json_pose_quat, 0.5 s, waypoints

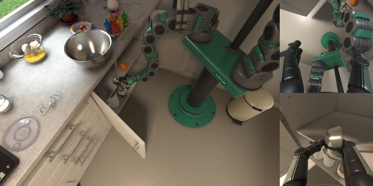R 724 -281 423, 89 -32 -32, -31 -95 8, 0, tips 0 -11 143, 12 5 145, -12 6 146. L 434 -49 1048, 0 0 -100, -40 -92 0, 126, tips 0 75 145, 12 -74 147, -12 -74 147. Camera 804 401 1395, -19 -46 -87, -90 43 -4
{"right": {"position": [0.724, -0.281, 0.423], "rotation": [0.124, 0.805, -0.105, 0.571], "gripper": 0.000, "thumb": [0.000, -0.011, 0.143], "index": [0.012, 0.005, 0.145], "middle": [-0.012, 0.006, 0.146]}, "left": {"position": [0.434, -0.049, 1.048], "rotation": [0.001, -0.979, 0.205, 0.000], "gripper": 0.126, "thumb": [0.000, 0.075, 0.145], "index": [0.012, -0.074, 0.147], "middle": [-0.012, -0.074, 0.147]}}

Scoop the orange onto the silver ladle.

{"right": {"position": [0.767, -0.296, 0.448], "rotation": [0.243, 0.807, -0.236, 0.484], "thumb": [0.000, 0.008, 0.133], "index": [0.012, -0.009, 0.138], "middle": [-0.012, -0.001, 0.143]}, "left": {"position": [0.434, -0.049, 1.047], "rotation": [0.000, -0.979, 0.205, 0.000]}}
